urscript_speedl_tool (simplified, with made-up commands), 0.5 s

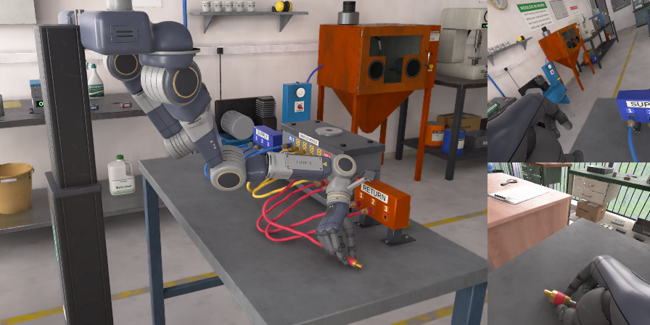R 257 578 1036, 35 86 -36, -72 0 -69, 3, tips 16 34 124, 15 61 125, 7 44 69, -10 40 61, -21 40 55. L -146 358 1807, 37 91 20, -36 34 -87, 19, tips 15 -23 124, 15 -71 126, 7 -44 74, -10 -41 66, -22 -39 59. Base. Camera 1445, 0 31 95, 100 0 0

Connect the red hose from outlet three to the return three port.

right: speedl(in_tool([0.066, -0.050, -0.135, 0.41, -0.05, -0.55]), a=5)
right: rq_move(255)
right: set_thumb([-0.002, -0.018, 0.008])
right: set_index([-0.003, 0.018, 0.008])
right: set_middle([0.000, 0.000, -0.009])
right: set_ring([0.000, 0.001, -0.006])
right: set_little([0.000, 0.002, -0.006])
left: speedl(in_tool([0.000, 0.001, -0.001, 0.00, 0.00, 0.00]), a=5)
left: rq_move(203)
left: set_thumb([0.000, 0.000, 0.000])
left: set_index([0.000, 0.000, 0.000])
left: set_middle([0.000, 0.000, 0.000])
left: set_ring([0.000, 0.000, 0.000])
left: set_little([0.000, 0.000, 0.000])
set_base([0.000, 0.000, 0.000])
